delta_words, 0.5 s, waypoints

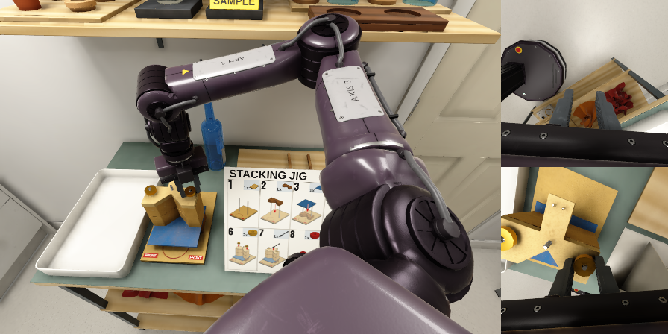R -159 478 376, 0 100 0, 92 0 39, 29. L -431 482 -36, 0 100 1, -75 0 66, 30. Base. Head -49 46. Camera 1513, 0 72 69, 100 0 0

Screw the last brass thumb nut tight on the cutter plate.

R away 1 tipaway 0 open 15 L right 0 tipaway 0
